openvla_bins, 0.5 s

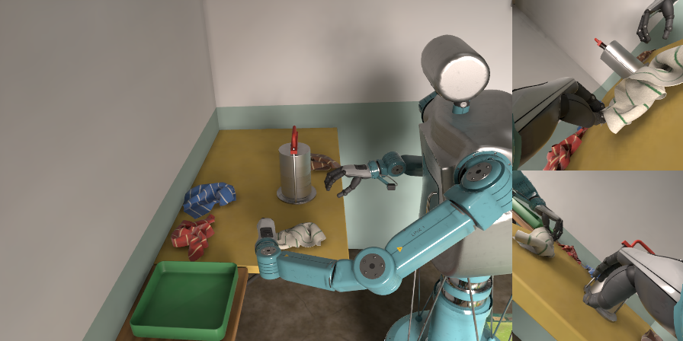R 275 70 1485, -61 71 36, -79 -51 -33, 37, tips 15 21 124, 21 73 125, 4 73 125. L 28 204 1324, -8 33 94, 9 94 -32, 0, tips 15 -40 125, 24 -48 125, 4 -47 126. Base. Camera 865, -8 -87 -48

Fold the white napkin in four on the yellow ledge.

128 128 128 128 128 128 100 128 128 128 128 128 128 128 128 128 132 93 107 131 117 122 0 128 128 128 128 128 128 128 128 128 128 128 128
